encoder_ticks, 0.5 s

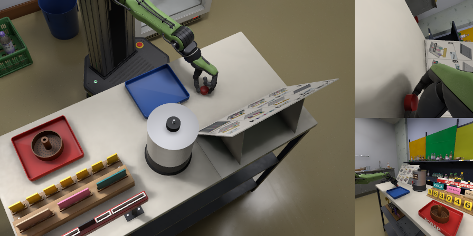R joints 11 -1 78 -40 -51, 589 -175 876, 36 -45 -82, 78 62 0, 15, tips 15 25 124, 16 67 125, 6 43 71, -10 40 63. Torso joints 863. Base. Camera 918 -890 2058, -24 41 -88, 76 64 9
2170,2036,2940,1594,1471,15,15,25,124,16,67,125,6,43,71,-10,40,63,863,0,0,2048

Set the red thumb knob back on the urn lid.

2189,2058,3045,1471,1500,1,15,33,123,16,60,124,6,44,66,-10,41,58,863,0,0,2048
